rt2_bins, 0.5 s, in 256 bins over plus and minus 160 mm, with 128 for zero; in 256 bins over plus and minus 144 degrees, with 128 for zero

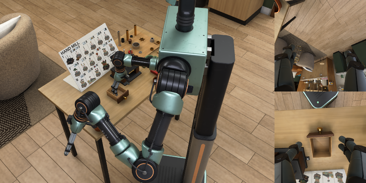R 393 -250 105, -1 0 -100, 53 85 0, 100, tips 0 -59 146, 12 57 147, -12 58 147. L 468 333 395, 44 8 -89, -18 98 0, 126, tips 0 75 145, 12 -74 147, -12 -74 147. Base. Camera 50 945 1382, 14 -67 -73, -98 -18 -2

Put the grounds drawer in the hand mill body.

0 139 121 115 128 128 129 53 128 128 128 128 128 128 128 128 128 128 128 128 128 128 128 0 128 128 128 128 128 128 128 128 128 128 128 128
